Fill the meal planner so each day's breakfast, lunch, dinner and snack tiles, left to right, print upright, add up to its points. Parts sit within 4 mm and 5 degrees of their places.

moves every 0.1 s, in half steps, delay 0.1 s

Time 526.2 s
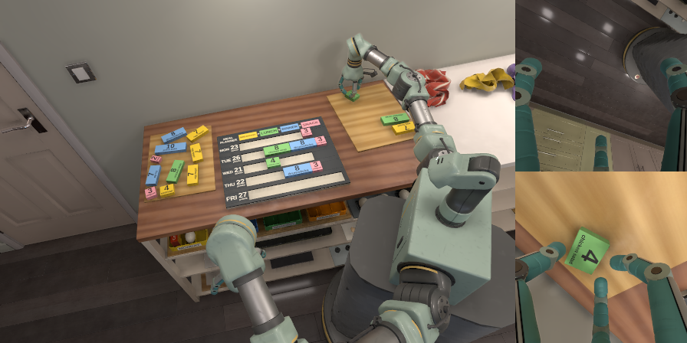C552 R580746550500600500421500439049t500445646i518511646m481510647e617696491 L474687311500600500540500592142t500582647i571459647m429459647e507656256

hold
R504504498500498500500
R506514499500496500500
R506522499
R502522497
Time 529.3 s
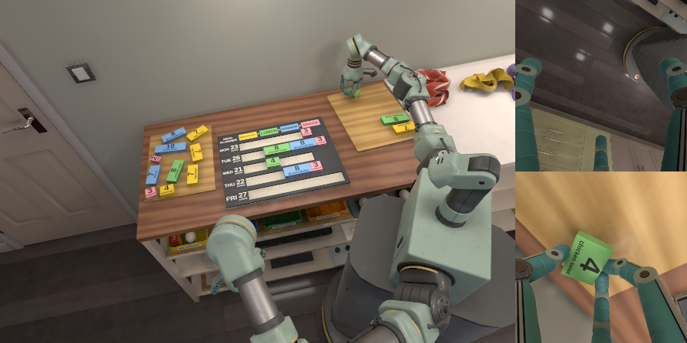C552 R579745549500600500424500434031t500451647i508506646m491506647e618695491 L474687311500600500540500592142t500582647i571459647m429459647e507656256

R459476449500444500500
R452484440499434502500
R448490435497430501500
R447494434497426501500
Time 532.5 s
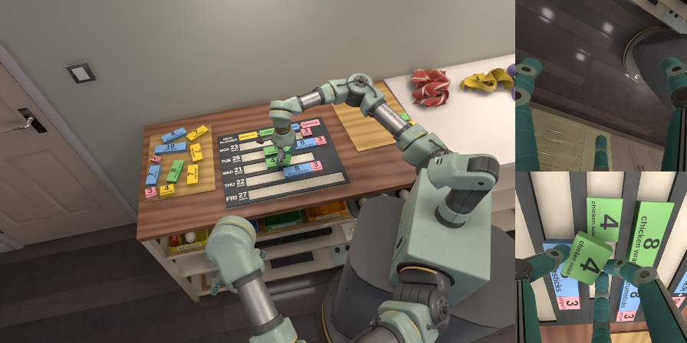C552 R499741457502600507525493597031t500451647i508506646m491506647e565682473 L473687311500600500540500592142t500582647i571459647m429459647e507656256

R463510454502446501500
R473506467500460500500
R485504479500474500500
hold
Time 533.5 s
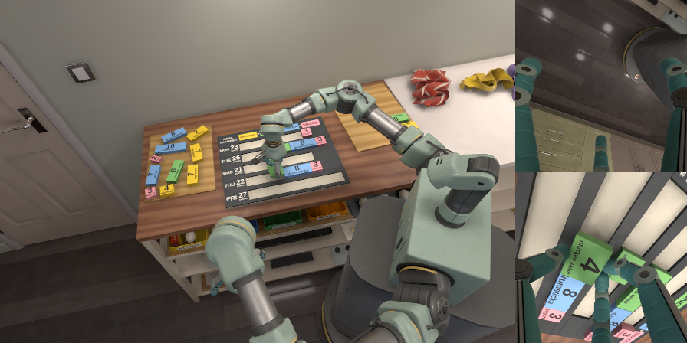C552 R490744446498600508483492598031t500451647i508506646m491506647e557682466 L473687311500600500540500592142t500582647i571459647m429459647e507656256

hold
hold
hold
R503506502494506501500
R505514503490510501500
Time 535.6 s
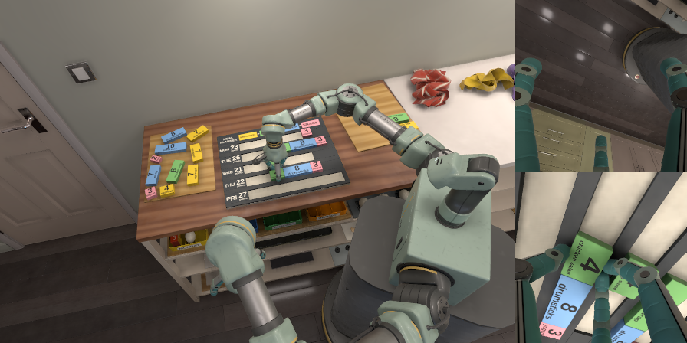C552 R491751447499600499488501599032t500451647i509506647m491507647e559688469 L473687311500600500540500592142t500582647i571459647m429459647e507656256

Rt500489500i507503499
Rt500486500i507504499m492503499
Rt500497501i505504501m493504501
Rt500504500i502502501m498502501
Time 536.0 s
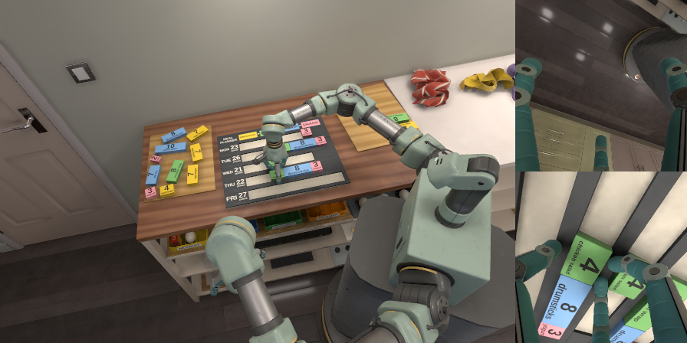C552 R491751447499600499488501599051t500439646i516510645m483510645e559688469 L473687311500600500540500592142t500582647i571459647m429459647e507656256

Rt500507500i501501502m500501501
Rt500505500i500501502
Ri500501502
Ri499501502m501500500
hold
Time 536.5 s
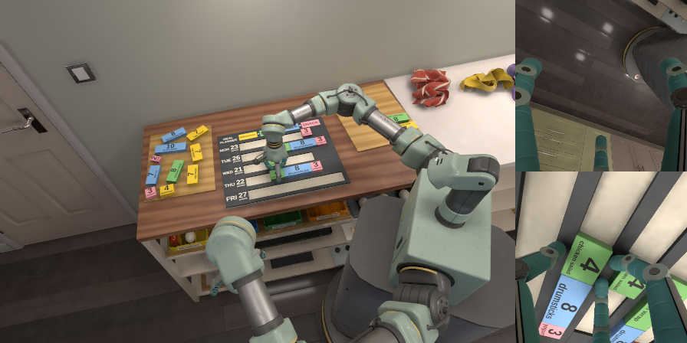C552 R491751447499600499488501599047t500446647i517510648m482511647e559688469 L473687311500600500540500592142t500582647i571459647m429459647e507656256

Ri500502500
Ri500503498
Ri502504498
Ri503504498
hold
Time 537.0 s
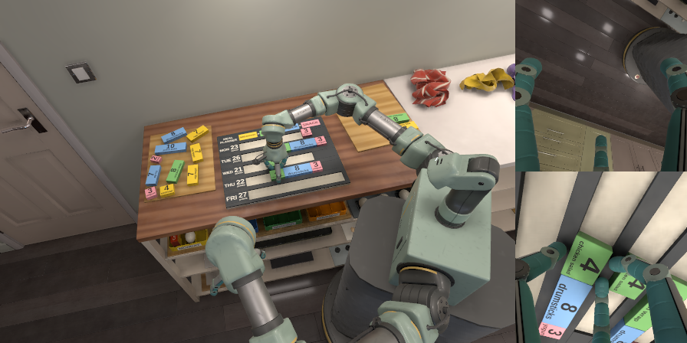C552 R491751447499600499488501599047t500446647i516511646m483511646e559688469 L473687311500600500540500592142t500582647i571459647m429459647e507656256

R502494501i504503500m500499500
R502486501i503502502
R503478502i500499503
R508470502i496497502
R521466511i498497501
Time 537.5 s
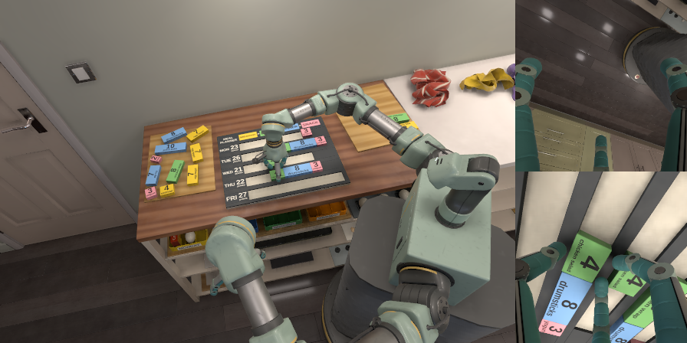C552 R491749447499600499488501599050t500446647i520513646m482511646e559687469 L473687311500600500540500592142t500582647i571459647m429459647e507656256

R540466520
R564472533i501500499
R589478546m499500500
R609484555e595502556
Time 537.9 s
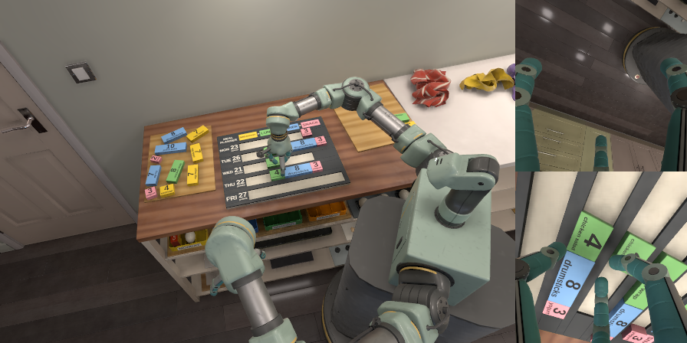C552 R497743450499600499488501599047t500446647i517510647m483511646e565683473 L473687311500600500540500592142t500582647i571459647m429459647e507656256

R619490559
R620494560
R622498561499498497500
R622498561
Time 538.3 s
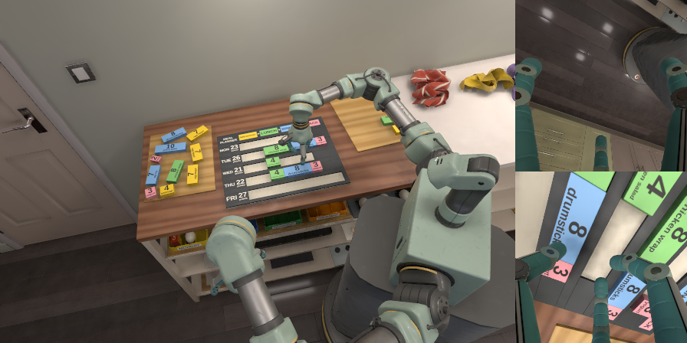C552 R518741461498600499488501599048t500446647i518510646m482511646e586684484 L474687311500600500540500592142t500582647i571459647m429459647e507656256

R620498560501500498500
R620496560
R619498562501500498500
R620498560
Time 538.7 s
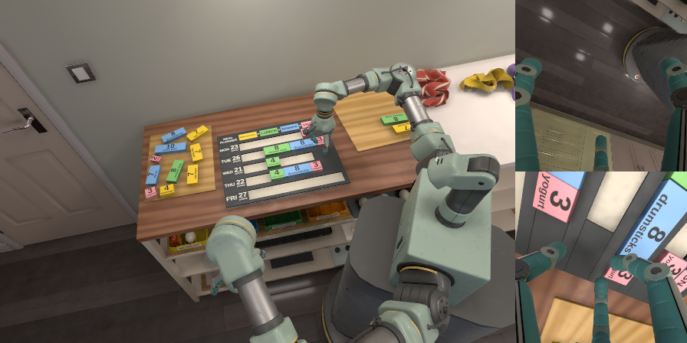C552 R538742471499600499488501599048t500446647i518510646m482511646e610686490 L474687311500600500540500592142t500582647i571459647m429459647e507656256

R620498560
R620498560
R620498560501500498500
R620498560
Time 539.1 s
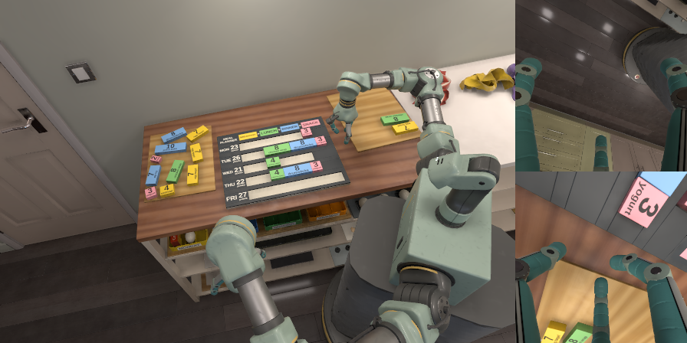C552 R563742485499600499487501599048t500446647i518510646m482511646e634693489 L474687311500600500540500592142t500582647i571459647m429459647e507656256

R620496560
R618498561
R618500561
R619504562e577516463
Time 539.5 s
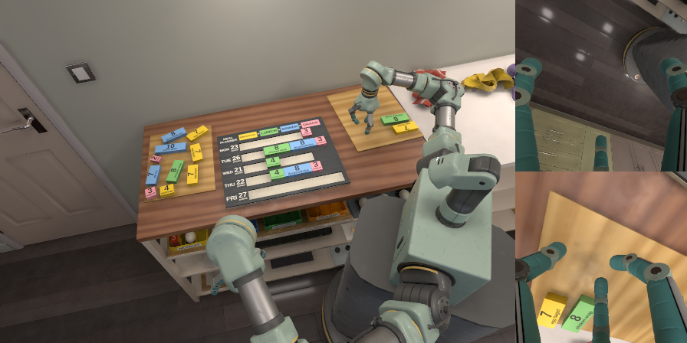C552 R586742496499600499487501599048t500446647i518510646m482511646e652704484 L474687311500600500540500592142t500582647i571459647m429459647e507656256

R620508560e577492458
R615510557504500498500e570474459
R601510550e559462461 Le499498502
R576508537e541456471 Le501498503
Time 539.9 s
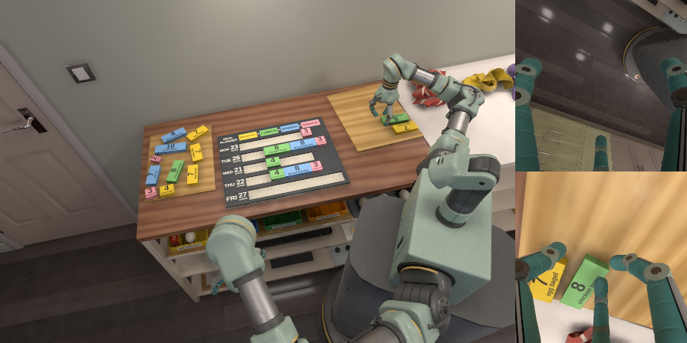C552 R608744508499600499487501599048t500446647i518510646m482511646e667705475 L474687311500600500540500592142t500582647i571459647m429459647e507656256

R551506524501500498500e523462481
R529502513e511474490
hold
hold
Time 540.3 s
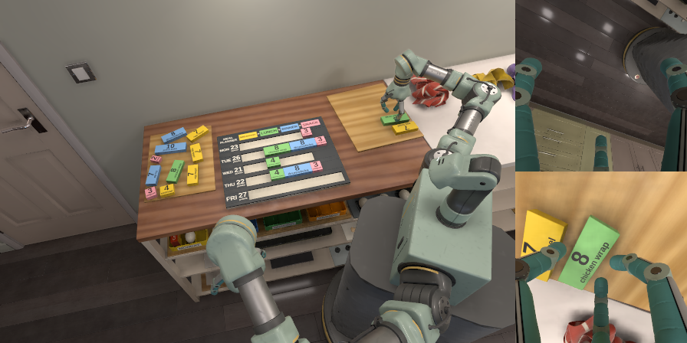C552 R619746514500600500487500599048t500446647i518510646m482511646e674698471 L474687311500600500540500592142t500582647i571459647m429459647e507656256

hold
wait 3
R499496494
hold
hold
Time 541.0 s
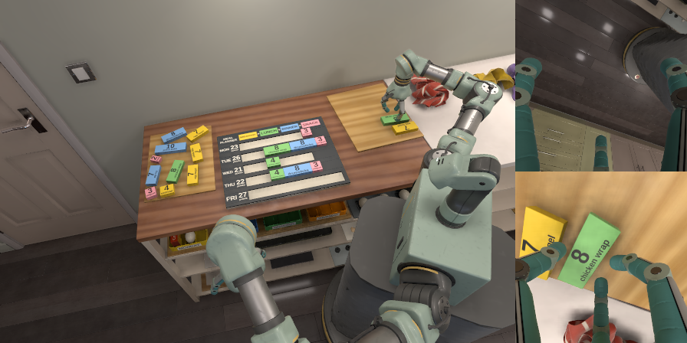C552 R620746514500600500487500599048t500446647i518510646m482511646e674698470 L474687311500600500540500592142t500582647i571459647m429459647e508656256

hold
R501506498
R501516498
R501522498e500498500
R501522498e500496500
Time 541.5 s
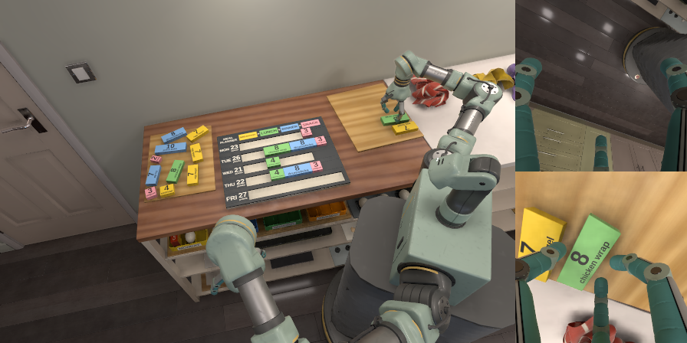C552 R620747514500600500487500599048t500446647i518510646m482511646e674698470 L474687311500600500540500592142t500582647i571459647m429459647e508656256

R502518497e500498500
R502512497
R501504498
hold
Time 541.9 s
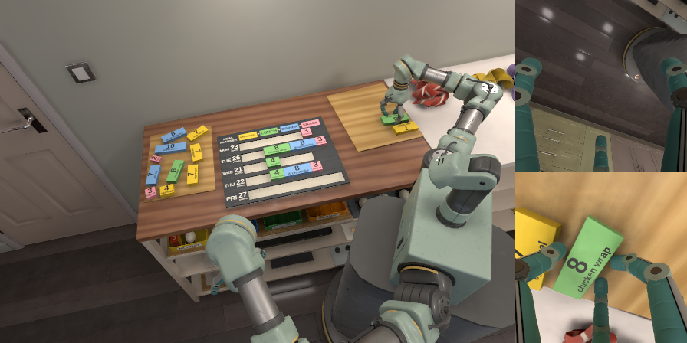C552 R620751514500600500487500599048t500446647i518510646m482511646e674698470 L474687311500600500540500592142t500582647i571459647m429459647e507656256

hold
hold
Rt500507500i492496500m508496500
hold
Ri493496500m507496500
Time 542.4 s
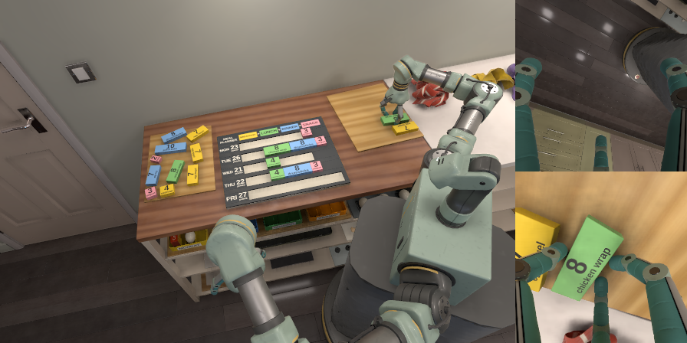C552 R620752514500600500487500599042t500449647i515509647m484509647e674698470 L474687311500600500540500592142t500582647i571459647m429459647e507656256

Rt500503500i495497500m504497500
Rt500505499i494495499m505496499
Rt500508499i493493498m506495498
Rt500510498i493492496m507494497
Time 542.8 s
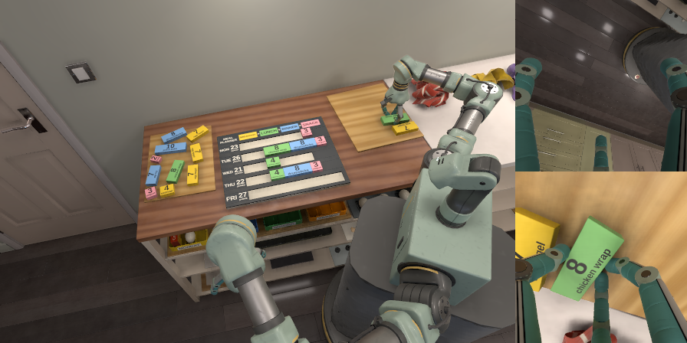C552 R620751514500600500487500599034t500451647i510507648m489507647e674698470 L474687311500600500540500592142t500582647i571459647m429459647e507656256

Rt500511498i494492495m507493496
Rt500513498i497492495
Rt500515498i499493496m505493495
hold
hold
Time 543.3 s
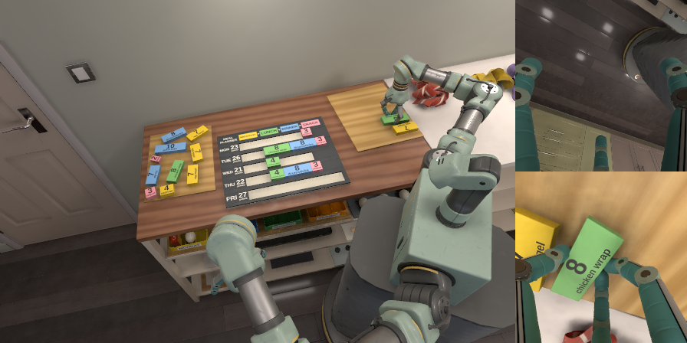C552 R620752514500600500487500599032t500451646i510506647m492506647e674698470 L474687311500600500540500592142t500582647i571459647m429459647e507656256

hold
R502488497
R500478496
R499466494500502500500
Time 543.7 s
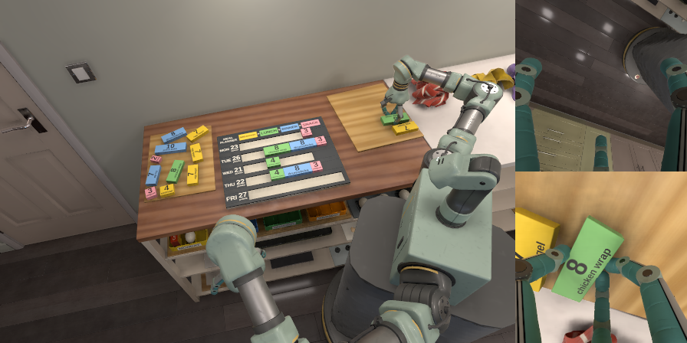C552 R620751514500600500487500599032t500452646i511507647m492507646e674698470 L474687311500600500540500592142t500582647i571459647m429459647e507656256

R494460494500504500500
R482460484500514500500
R468462471502526501500
R447470453503542499500
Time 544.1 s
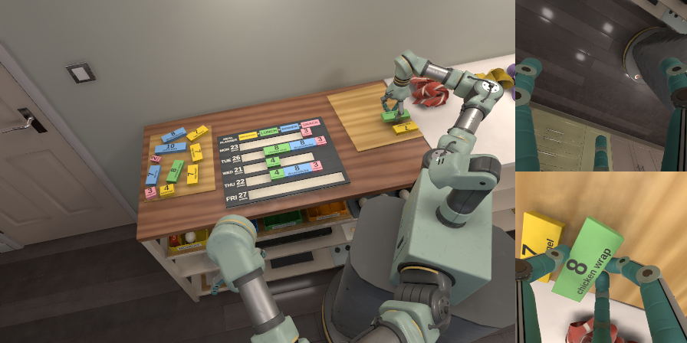C552 R618745513500600500491500600032t500452646i511507647m492507646e674696471 L474687311500600500540500592142t500582647i571459647m429459647e507656256

R431478441503554499500
R415486431500564500500e452520536
R410490428502568501500
R408494425502570501500
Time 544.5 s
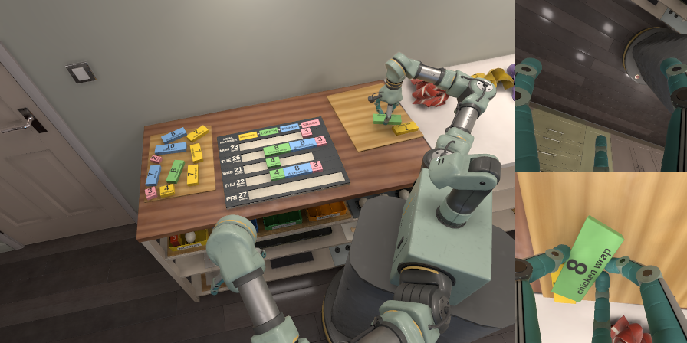C552 R606741503501600501523499597032t500452646i511507647m492507646e669697475 L474687311500600500540500592142t500582647i571459647m429459647e507656256

R411496424501570498500
R411496424500572500500
R410496426500572500500
R408496425500572500500
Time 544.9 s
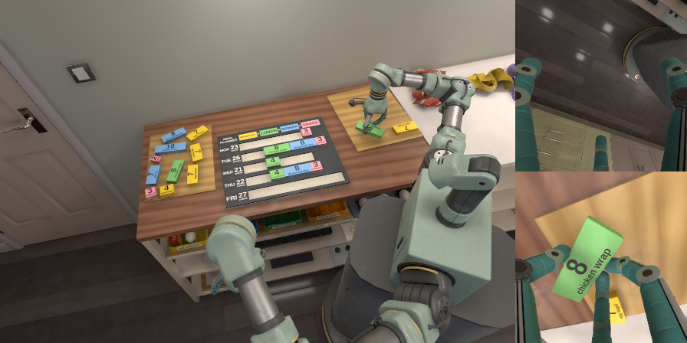C552 R589741489502600502564497577032t500452646i511507647m492507646e655699482 L474687311500600500540500592142t500582647i571459647m429459647e507656256

R408498425501572498500
R410498426501572498500
R410498426501572498500e380500523
R410496426500572500500
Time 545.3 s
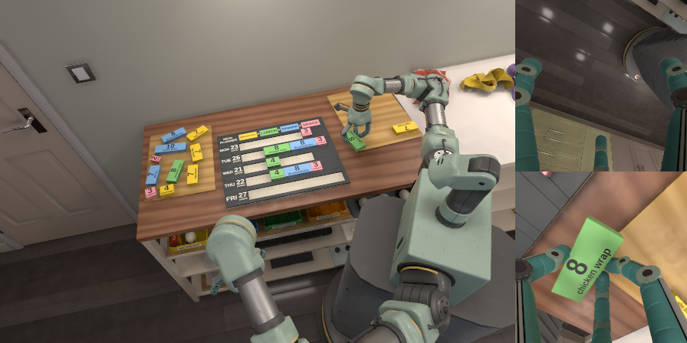C552 R571741475504600502591496540032t500452646i511507647m492507646e635700489 L474687311500600500540500592142t500582647i571459647m429459647e508656256

R411496424500572500500
R410496426500572500500
R410498426500572500500
R410498426498572499500
